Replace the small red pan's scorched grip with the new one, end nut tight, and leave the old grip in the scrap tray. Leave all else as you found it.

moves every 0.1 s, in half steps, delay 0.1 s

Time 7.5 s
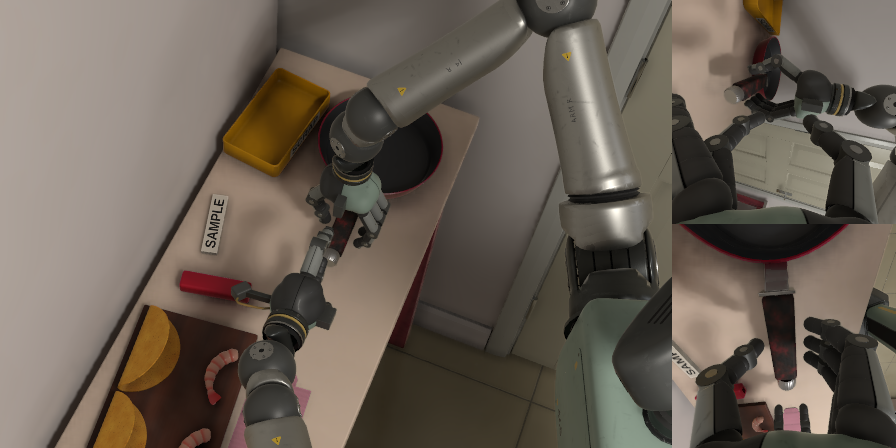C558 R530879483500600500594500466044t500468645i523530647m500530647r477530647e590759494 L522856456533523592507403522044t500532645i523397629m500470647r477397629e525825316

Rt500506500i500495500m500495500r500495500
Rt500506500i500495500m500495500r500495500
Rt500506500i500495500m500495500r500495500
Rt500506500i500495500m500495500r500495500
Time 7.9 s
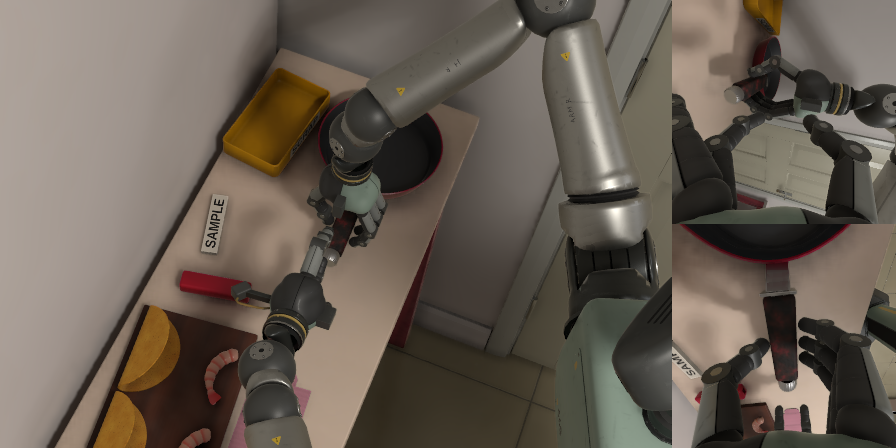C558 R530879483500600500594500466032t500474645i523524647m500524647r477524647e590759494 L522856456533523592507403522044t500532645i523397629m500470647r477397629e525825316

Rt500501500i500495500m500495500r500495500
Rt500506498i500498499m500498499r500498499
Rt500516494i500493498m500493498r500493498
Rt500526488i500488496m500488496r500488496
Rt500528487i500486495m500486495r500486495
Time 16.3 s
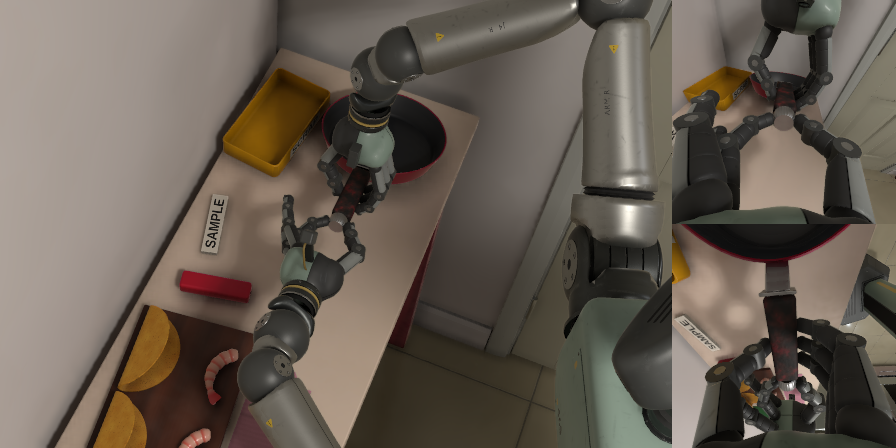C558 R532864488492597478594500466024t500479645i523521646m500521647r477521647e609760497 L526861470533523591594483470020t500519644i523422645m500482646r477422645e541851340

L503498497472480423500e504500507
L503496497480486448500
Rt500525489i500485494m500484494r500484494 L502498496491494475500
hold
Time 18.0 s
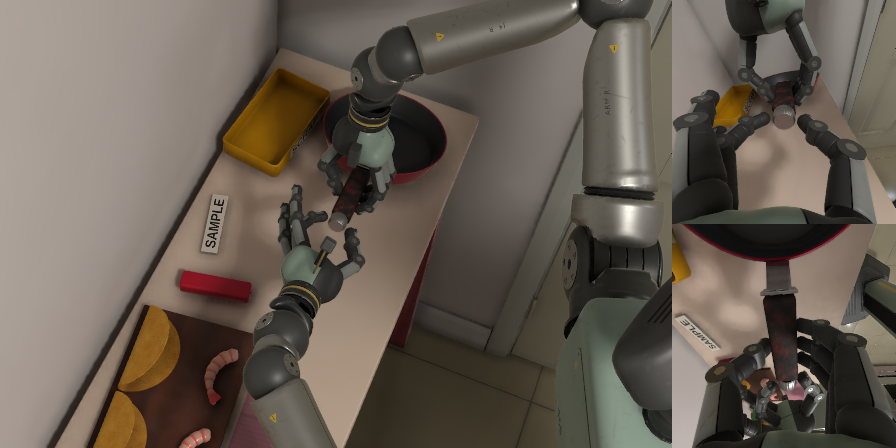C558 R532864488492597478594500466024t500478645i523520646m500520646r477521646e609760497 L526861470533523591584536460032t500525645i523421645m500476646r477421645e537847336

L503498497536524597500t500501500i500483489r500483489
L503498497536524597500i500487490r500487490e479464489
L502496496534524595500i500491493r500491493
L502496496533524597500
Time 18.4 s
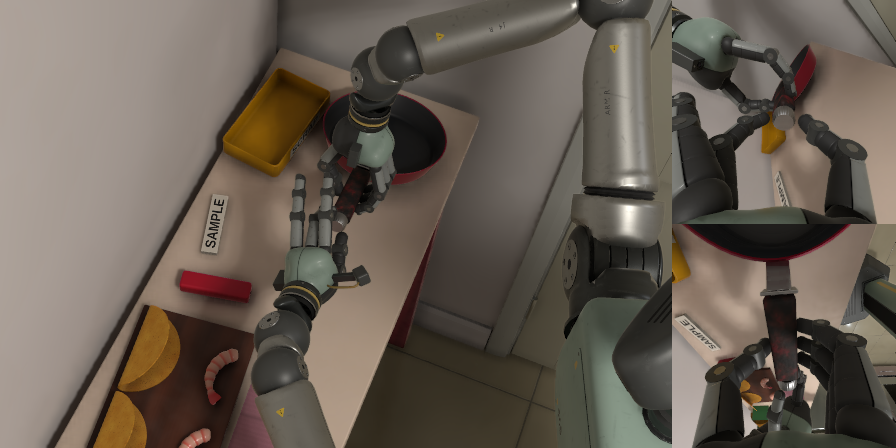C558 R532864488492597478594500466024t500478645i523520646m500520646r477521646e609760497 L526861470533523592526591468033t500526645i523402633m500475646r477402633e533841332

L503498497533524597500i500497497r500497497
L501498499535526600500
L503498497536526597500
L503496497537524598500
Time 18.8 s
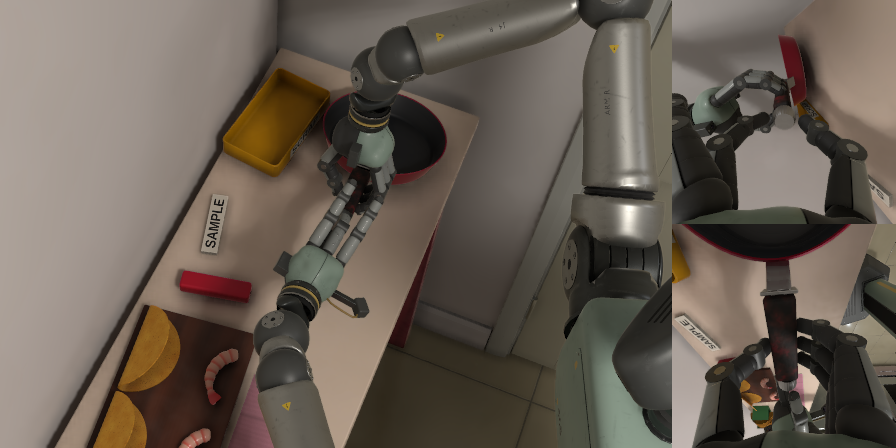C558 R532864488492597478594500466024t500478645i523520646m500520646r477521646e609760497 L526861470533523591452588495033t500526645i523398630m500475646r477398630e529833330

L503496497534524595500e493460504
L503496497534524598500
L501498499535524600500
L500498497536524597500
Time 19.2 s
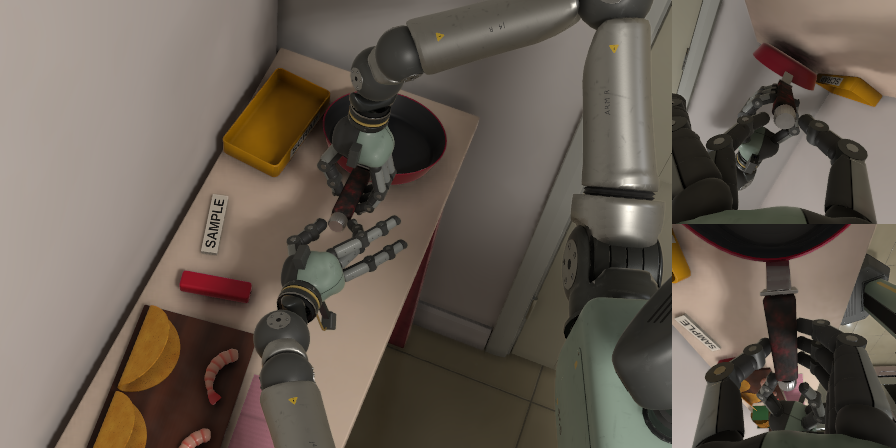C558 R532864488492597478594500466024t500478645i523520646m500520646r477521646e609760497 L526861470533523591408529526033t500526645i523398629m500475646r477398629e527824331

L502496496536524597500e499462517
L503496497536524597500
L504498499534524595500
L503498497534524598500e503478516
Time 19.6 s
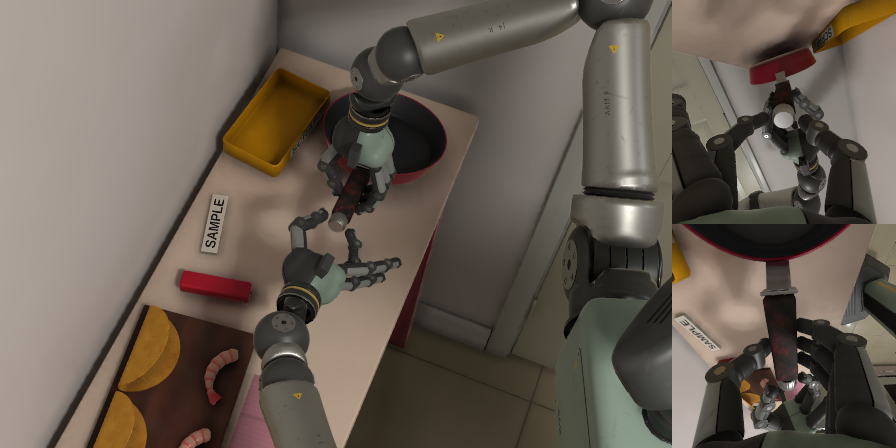C558 R532864488492597478594500466024t500478645i523520646m500520646r477521646e609760497 L526861470533523592421453540033t500526645i523398629m500475646r477398629e527816333

L503498497534524598500e502492509
L503498497536524597500e503504506
L503498497536526597500e503506506
L503496497535526600500e501500504
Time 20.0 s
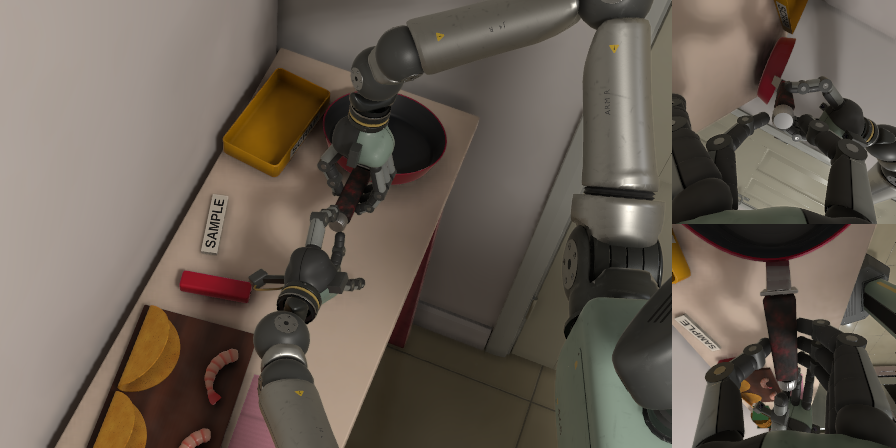C558 R532864488492597478594500466024t500478645i523520646m500520646r477521646e609760497 L526861470533523592484406529033t500526645i523398629m500475646r477398629e527813335

L501496499534524598500e501498504
L503498497535524600500e503500506
L503498497534524595500e501502504
L503498497533522588500e501504504
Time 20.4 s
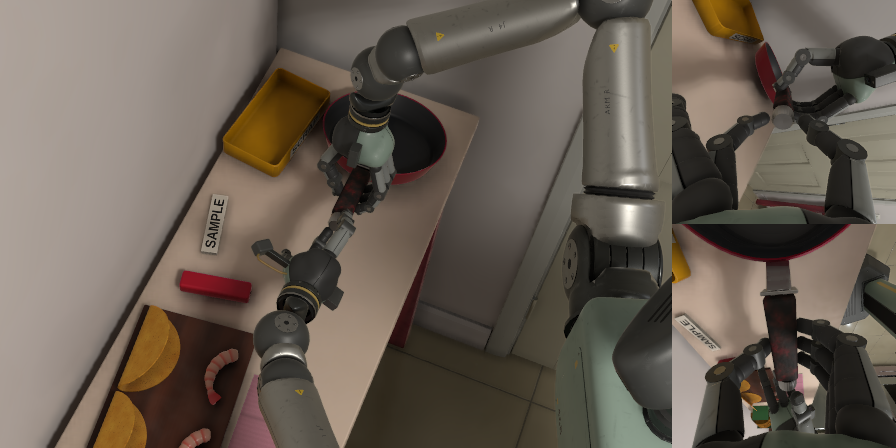C558 R532864488492597478594500466024t500478645i523520646m500520646r477521646e609760497 L526861470533523591558418500033t500526645i523398629m500475646r477398629e527812336

L503498497527518572500e501502504
L503496497515510543500
L501496499505504514500
hold
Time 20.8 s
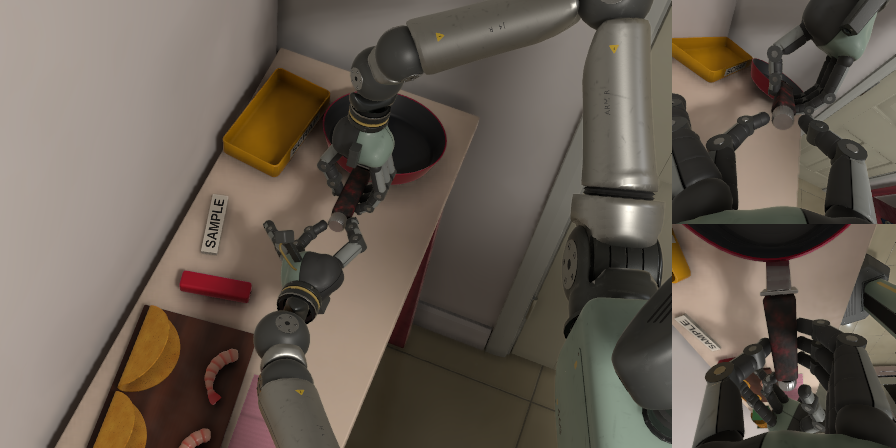C558 R532864488492597478594500466024t500478645i523520646m500520646r477521646e609760497 L526861470533523592586452482033t500526645i523398629m500475646r477398629e527811336

hold
L503500497t500499500m500501500
Lt500496500m500504500
L501500499500500497500
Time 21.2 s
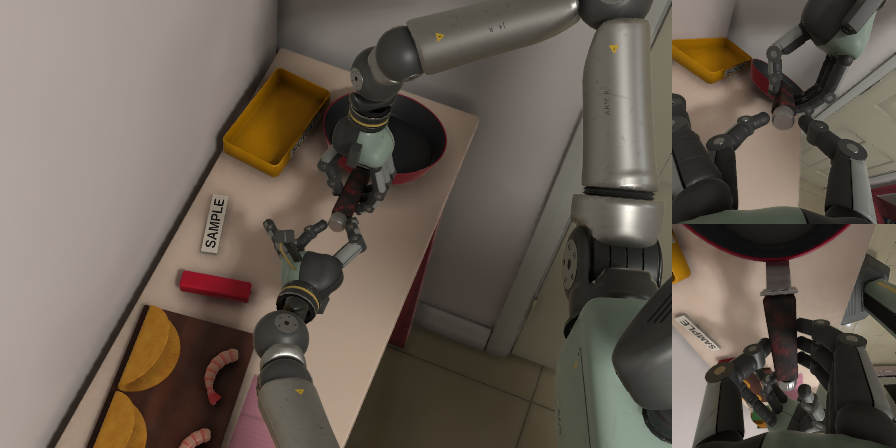C558 R532864488492597478594500466024t500478645i523520646m500520646r477521646e609760497 L526861470533523591586452481032t500526645i523398629m500476646r477398629e527812336

L501498499499498496500t500496500m500504500
L503498497496498493500t500496500m500504500
L503496497495496486500t500496500m500504500
L503496497488490465500t500500501m500501500
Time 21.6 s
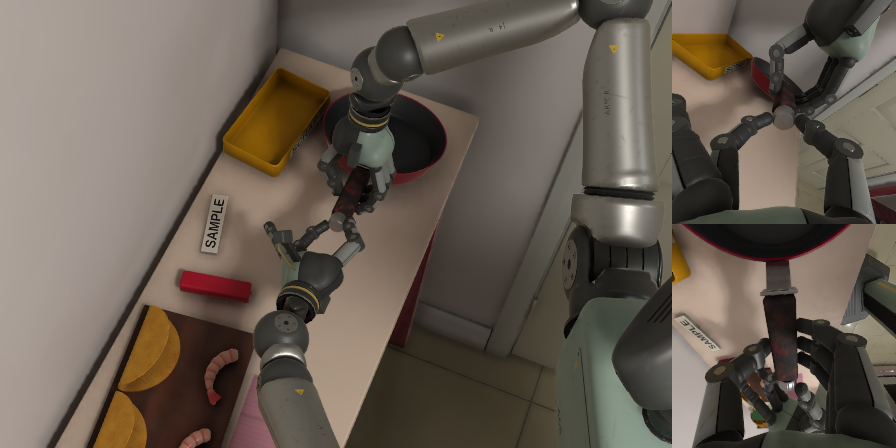C558 R532864488492597478594500466024t500478645i523520646m500520646r477521646e609760497 L526861470533523591583447483024t500522645i523398629m500480647r477398629e527812336

L502498496479486444500t500495498i500502502m500510497r500502502
L502498496472482423500t500488495i500504504m500519492r500504504
L503498497470478412500t500483493i500506505m500525489r500506505
L503498497467476406500i500506505r500506505
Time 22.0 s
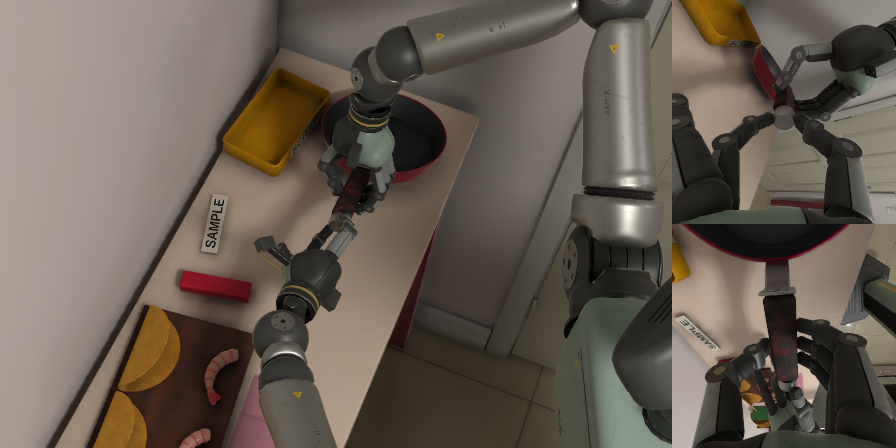C558 R532864488492597478594500466024t500478645i523520646m500520646r477521646e609760497 L526861470533523591550414504021t500521644i523400631m500482646r477400631e527816334

L502498496467476406500t500484494i500506505m500524490r500506505
L501498499467476409500i500507505r500506505
L501498499467476409500i500507505r500507505
L503498497468476408500i500506504
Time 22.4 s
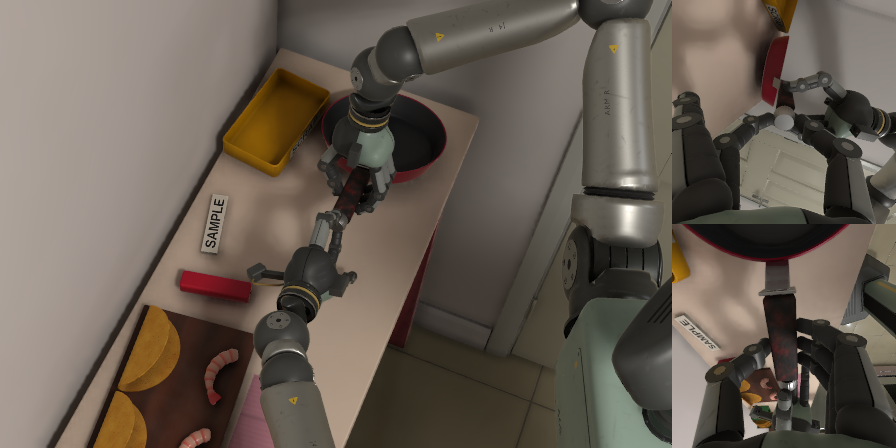C558 R532864488492597478594500466024t500478645i523520646m500520646r477521646e609760497 L526861470533523591480407531021t500520644i523408638m500482646r477407637e527824331

L503498497467476406500i500507504
L503498497467478406500r500504502
L503498497467478406500
L501498499466476407500i500505502r500504502
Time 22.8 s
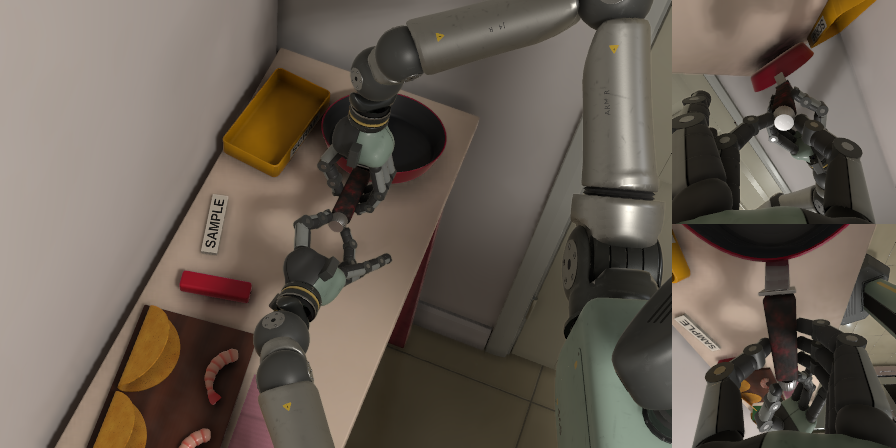C558 R532864488492597478594500466024t500478645i523520646m500520646r477521646e609760497 L526861470533523592420455540021t500520644i523415642m500482646r477413641e529833330

L500498497467476409500i500505502r500505502
L503498497467476409500
L503498497467476409500i500504502r500505502
L503498497468476408500r500504502
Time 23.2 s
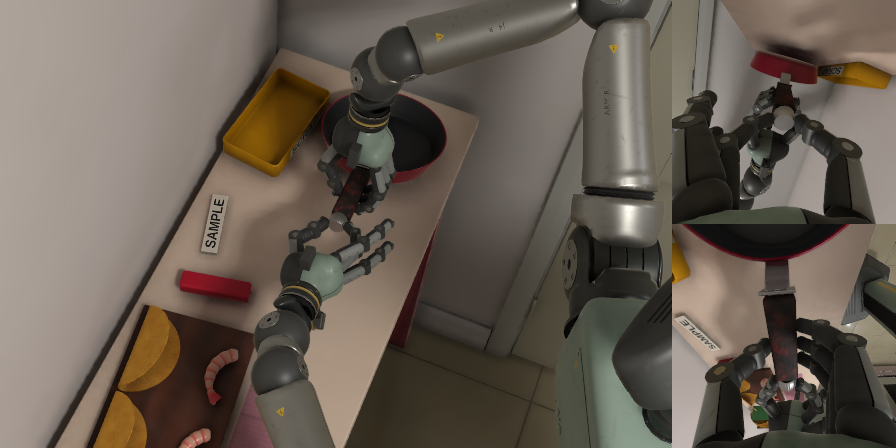C558 R532864488492597478594500466024t500478645i523520646m500520646r477521646e609760497 L526861470533523591408529526021t500520644i523420644m500482646r477419643e533840332

L503498497467476406500
L501498499467478409500
L501498499467476409500
L503498497467476406500
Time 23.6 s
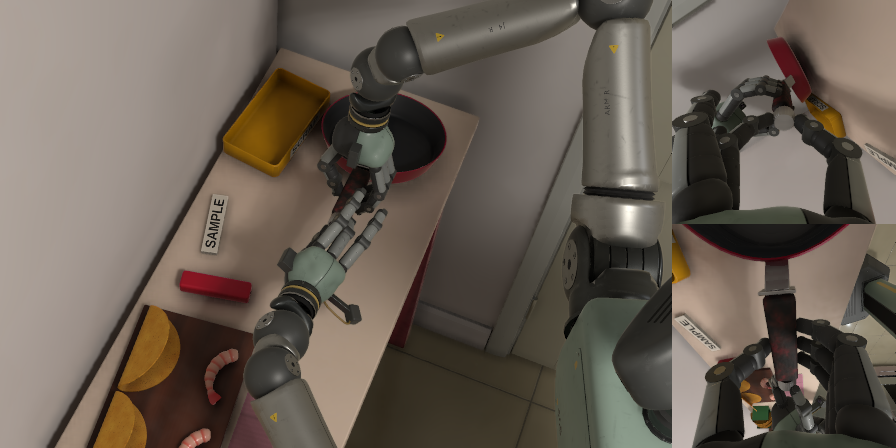C558 R532864488492597478594500466024t500478645i523520646m500520646r477520646e609760497 L526861470533523591449586497021t500520644i523423645m500482646r477422645e537846335

L503498497468476408500
L502498496466476407500e514508519
L502498496466476407500e504498510
L503498497467476406500e500496506
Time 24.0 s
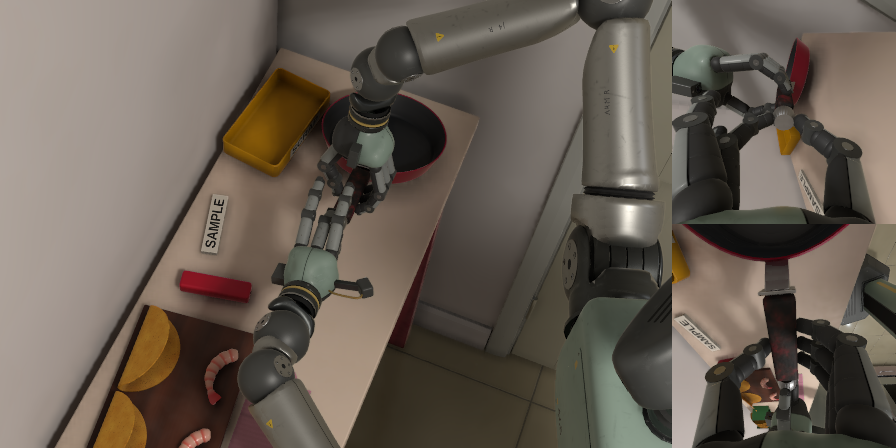C558 R532864488492597478594500466024t500478645i523520646m500520646r477521646e609760497 L526861470533523591519593469021t500520644i523423645m500482646r477422645e541851339

L502498496467476406500e498496504
L503498497467476409500e498494504
L503498497467476409500e498496504
L502498496468476408500e497496503
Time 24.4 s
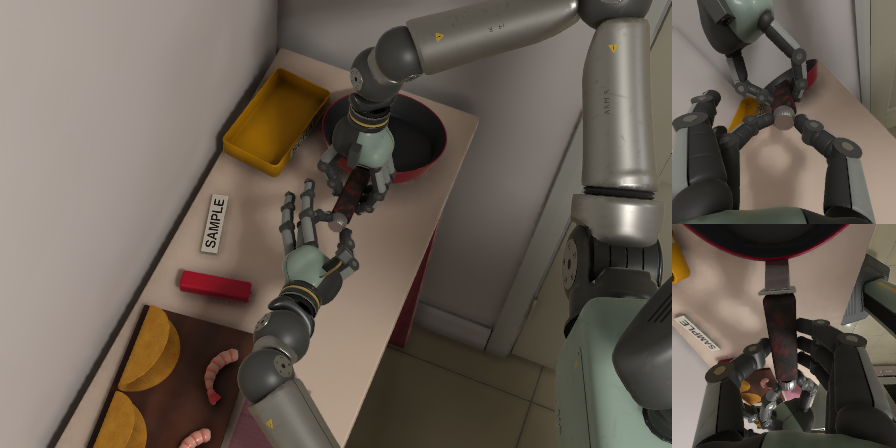C558 R532865488492597478594500466024t500478645i523520646m500520646r477521646e609760497 L526861470533523592578547460021t500520644i523423645m500482646r477422645e541851339

L500498494466476405500e501498504
L502496493467476406500e503500506
L503498495468476408500
L502498496472480421500
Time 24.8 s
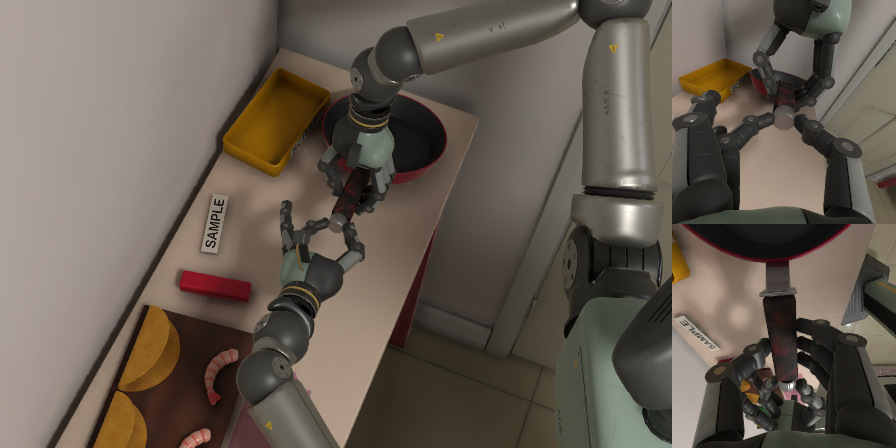C558 R532865488492597478594500466024t500478645i523520646m500520646r477521646e609760497 L526861469533523592592472474021t500520644i523423645m500482646r477422645e542852339

L502498496477484435500e501498507
L502498496487490461500
hold
hold
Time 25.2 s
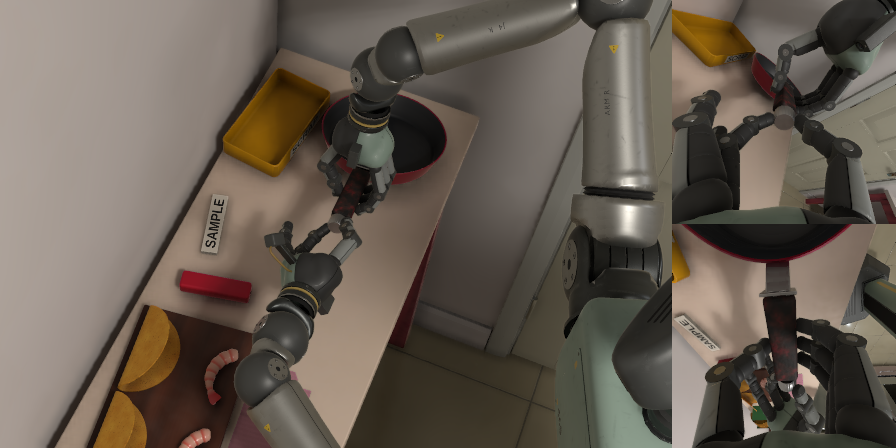C558 R532865488492597478594500466024t500478645i523520646m500520646r477520646e609760497 L526861469533523592575435489021t500520644i523423645m500482646r477422645e543853341

L503498497t500488496m500518493
L506498500501502504500t500496499m500506498
L506498500505504514500t500501500m500499500
L504498499510506526500
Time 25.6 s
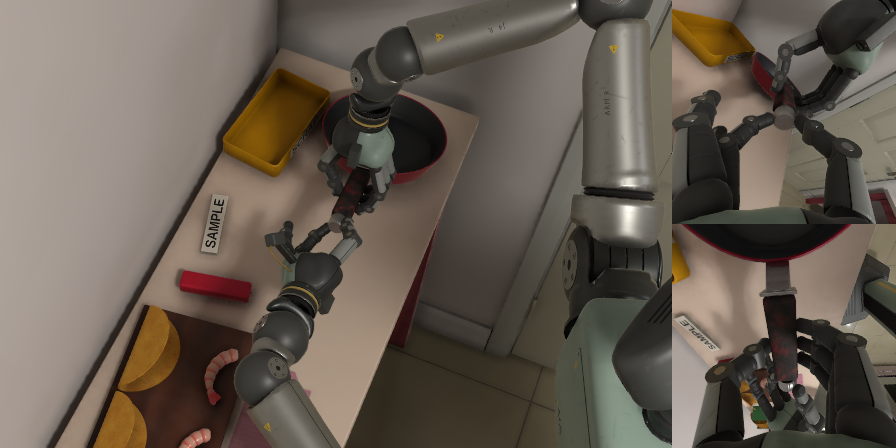C558 R532865488492597478594500466024t500478645i523520646m500520646r477521646e609760497 L526861469533523591577437488022t500521645i523423645m500481646r477422645e543853341

L503498497518512551500t500501500
L500498497526518574500m500499500
L502496496530522588500t500503500m500497500
L503496497534524595500t500504500m500496500e476472482
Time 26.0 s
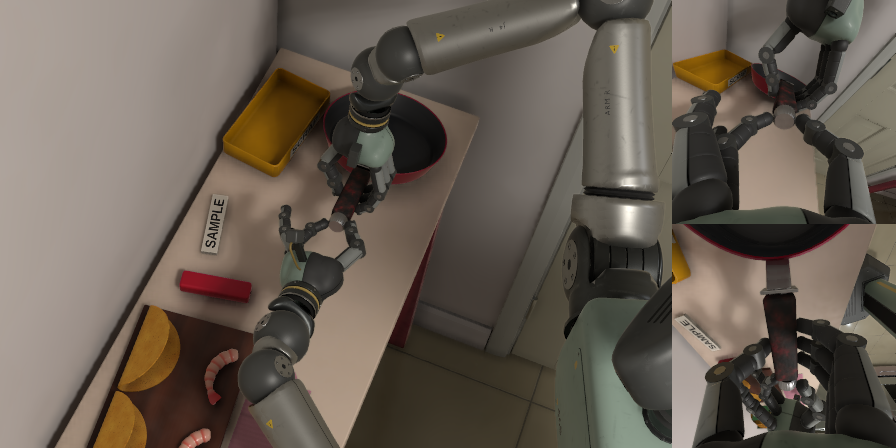C558 R532864488492597478594500466024t500478645i523520646m500520646r477520646e609760497 L526861469533523592593478472026t500523645i523423645m500479646r477422645e541851339

L503498497536526597500m500498500
L502498496534526598500i500489495m500498500r500490495
L503498497534524598500i500486492r500484491
L503496497537526598500i500483489r500481488
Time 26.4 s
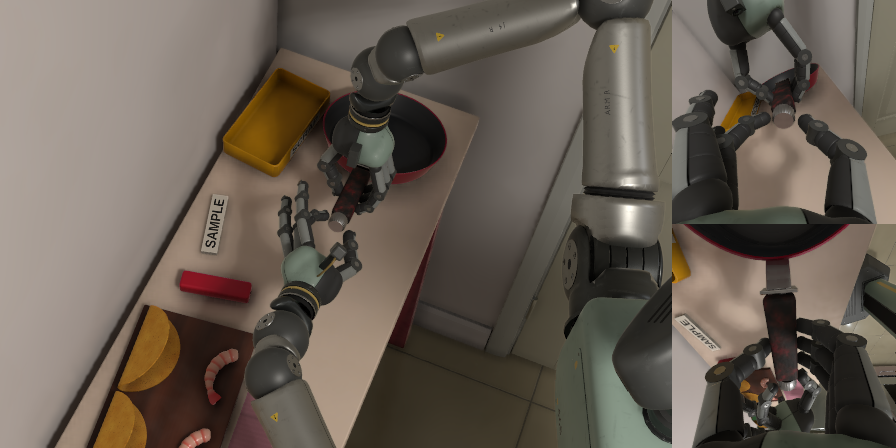C558 R532864488492597478594500466024t500478645i523520646m500520646r477521646e609760497 L526861469533524591574553459032t500526645i523417643m500476646r477417643e536845334

L501496499537526598500i500485489m500499500e481462490
Rt500525490i500486496r500484494 L501498499534524595500r500491493
L503498497534524598500i500493495r500494495
L503498497535524600500i500496497
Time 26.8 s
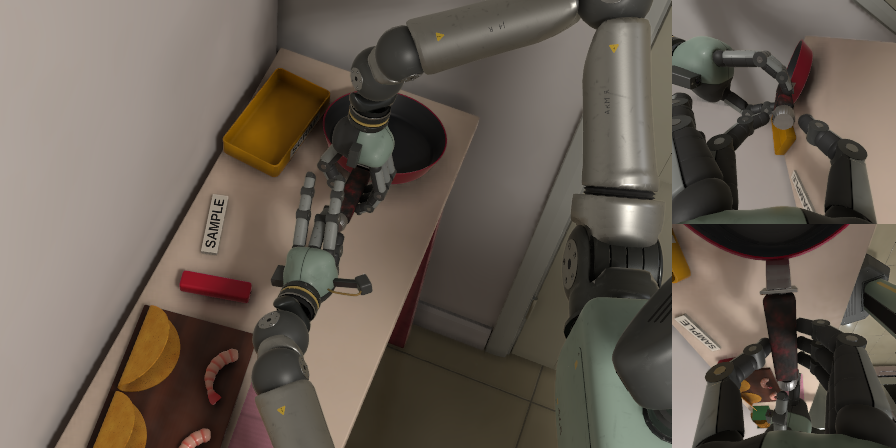C558 R532864488492597478594500466024t500478645i523520646m500520646r477520646e609760497 L526861470533523591508596473033t500526645i523400632m500475646r477401632e532838331

L503496497536524597500
L503496497534524595500
L500498497535526600500e490456504
L503498497534526598500
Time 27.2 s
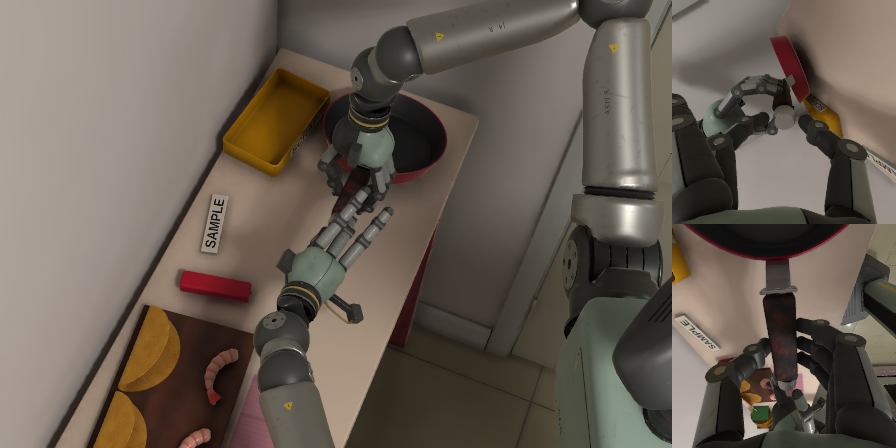C558 R532864488492597479594500466024t500478645i523520646m500520646r477520646e609760497 L526861470533523592437577503034t500526645i523397629m500475646r477398630e529831330

L503496497534524595500
L503496497536524597500
L503498497537524598500
L503498497534524595500
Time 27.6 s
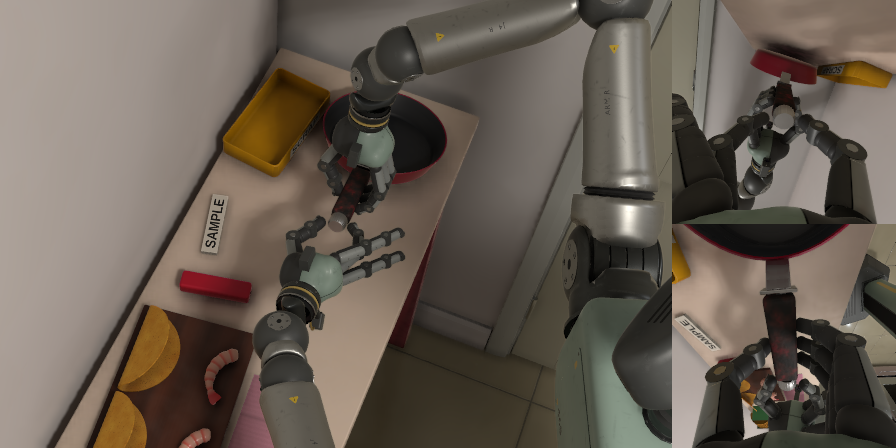C558 R532864488492597479594500466024t500478645i523520646m500520646r477520646e609760497 L526861469533523591406510532034t500526645i523397629m500475646r477398630e527822331

L501496499534524598500e502462520
L501496499536524597500
L503498497536524597500
L503498497534524595500e502492509
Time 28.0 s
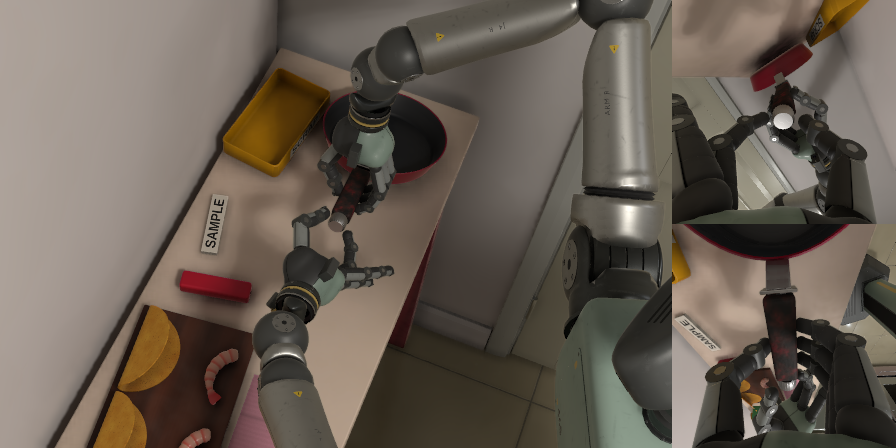C558 R532864488492597479594500466024t500478645i523520646m500520646r477520646e609760497 L526861470533523591434436540034t500526645i523397629m500475646r477398630e527814335

L503498497534524595500e503502506
L503498497536524597500e503504506
L501496499535524600500e501508501
L501498499534524595500e500506500
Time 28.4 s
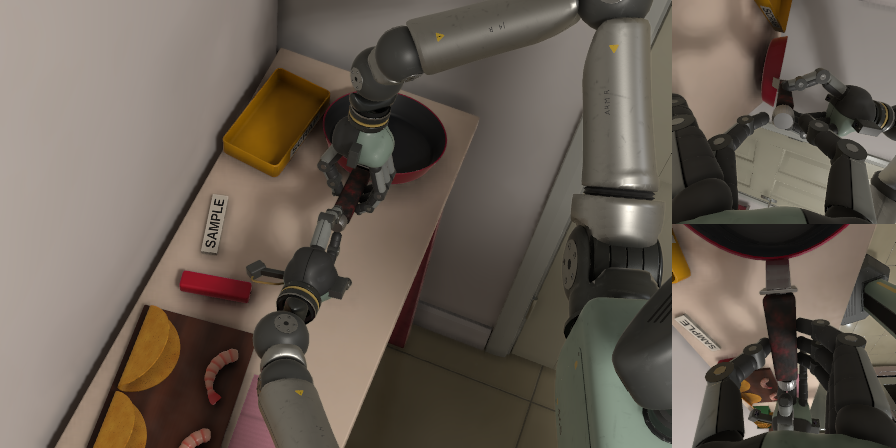C558 R532864488492597479594500466024t500478645i523520646m500520646r477520646e609760497 L526861470533523591504403523034t500526645i523397629m500475646r477398630e527812336

L503498497536524597500e503504506
L503498497534524595500e503504506
L503496497530522588500e501504501
L503498497527518575500
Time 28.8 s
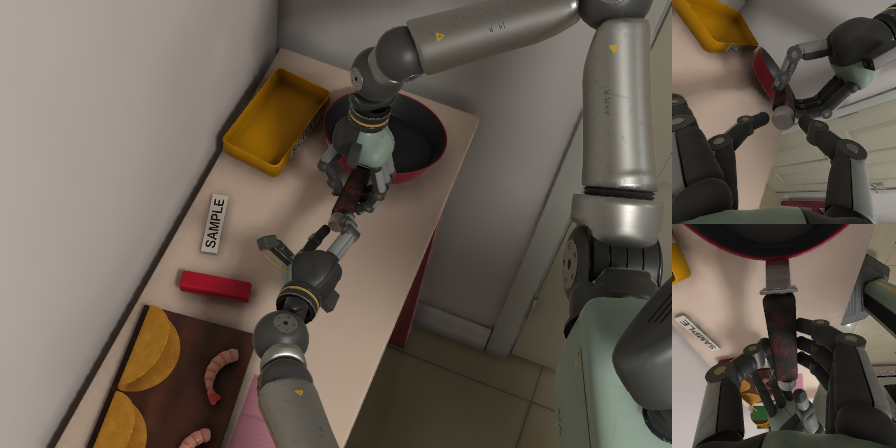C558 R532864488492597478594500466024t500478645i523520646m500520646r477520646e609760497 L526861470533523591570429493034t500526645i523397629m500475646r477398630e527813336

L503498497517512543500
L503498497505504514500
hold
hold
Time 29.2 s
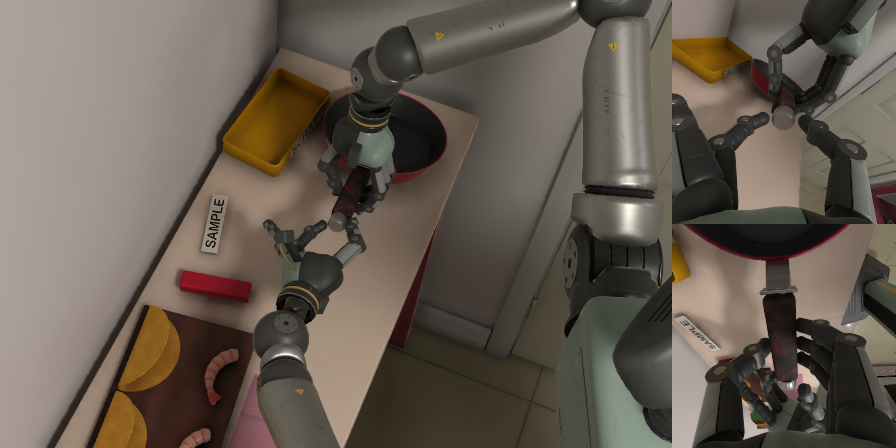C558 R532864488492597478594500466024t500478645i523520646m500520646r477520646e609759497 L526861470533523591586452481034t500526645i523397629m500475646r477398630e528812336

Lt500498500m500501500
L501498499t500495500m500505500
L501498499500500497500
L501498499499500496500t500495500m500505500
L503496497497498494500t500495500m500505500
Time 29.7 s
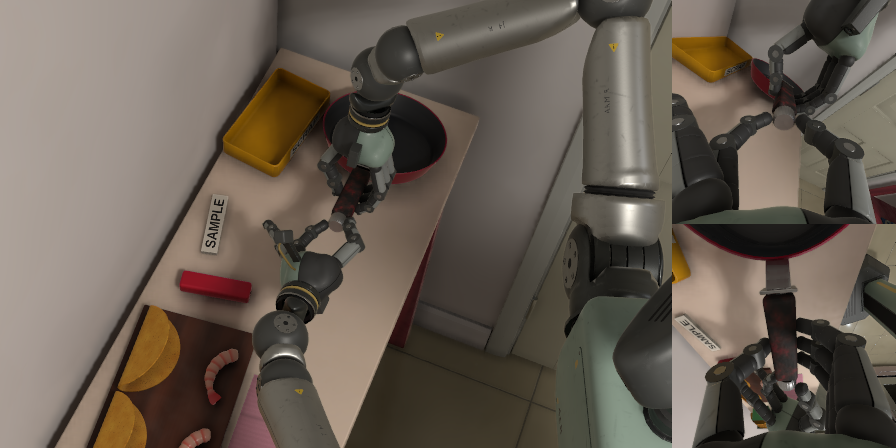C558 R532864488492597479594500466024t500478645i523520646m500520646r477520646e609759497 L526861470533523591585450481026t500523645i523397629m500479646r477398630e528812336

L503496497495496486500t500501500m500502500
L503498497488490465500t500495498i500501501m500510497r500501501
L503500497479486444500t500489495i500504503m500519492r500506505
L503498497473482425500t500482493i500507506m500525488
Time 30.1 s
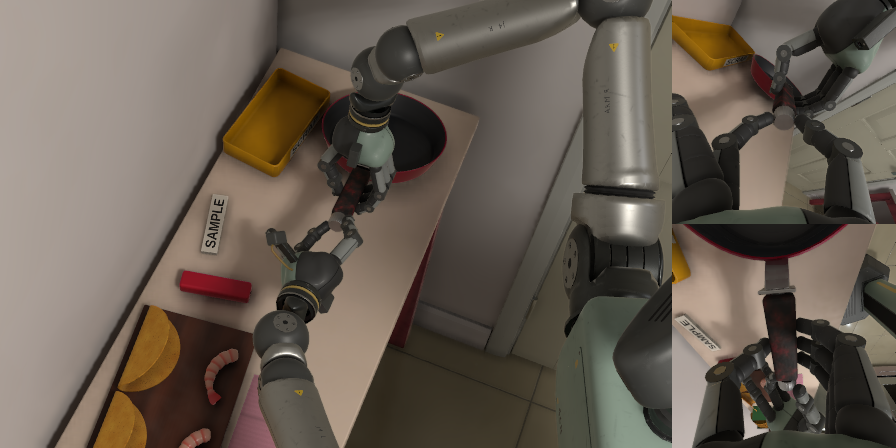C558 R532864488492597479594500466024t500478645i523520646m500520646r477520646e609759497 L526861470533523592574434490023t500522645i523398630m500481647r477398630e527813335

L500498497468478410500i500506505m500524489r500506505
L502498496467476406500i500506505r500506505
L502498496467476409500i500506505r500507505
L503498497467476406500i500506504r500507505
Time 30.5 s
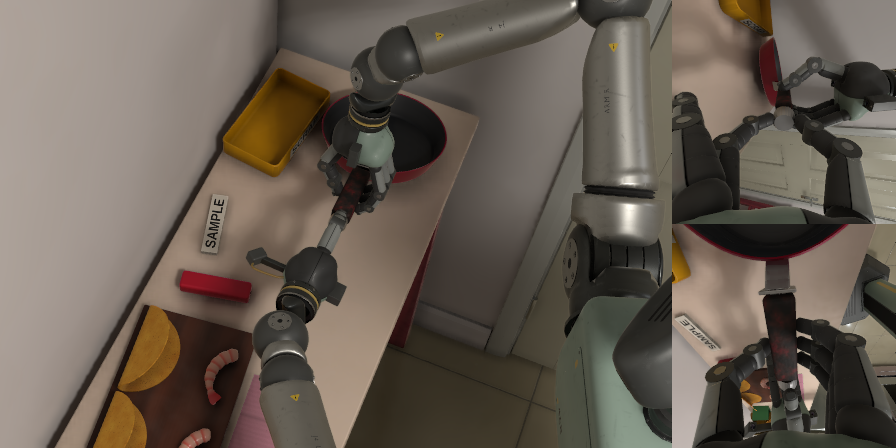C558 R532864488492597478594500466024t500478645i523520646m500520646r477520646e609759497 L526861470533523591516403519021t500520644i523405636m500482646r477406636e527820332

L503498497467476406500
L503498497466476405500i500504502r500505503
L501498499466476407500i500505503
L501498499466476407500i500506503
